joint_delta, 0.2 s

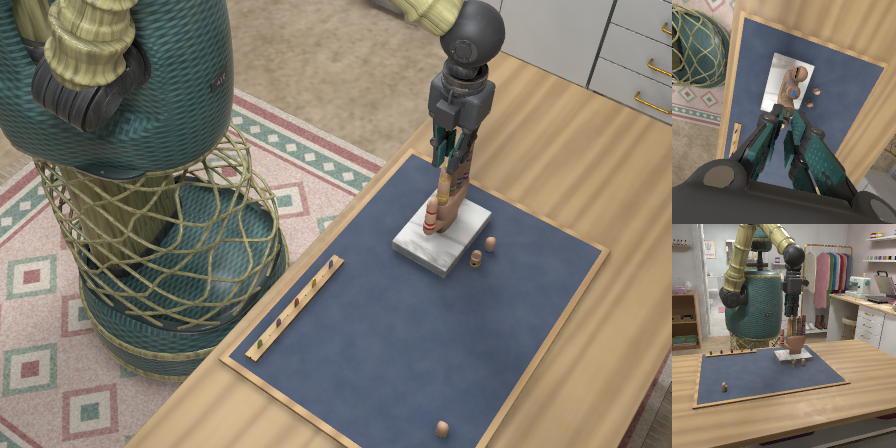R joints 161 -9 4 102 7 -59 104, 703 -116 234, 0 -2 -100, 98 -18 0, 13. Torso joints 463. Camera 912 -982 1168, -26 56 -79, 90 43 1

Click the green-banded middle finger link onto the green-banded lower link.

R502508493495494492490501
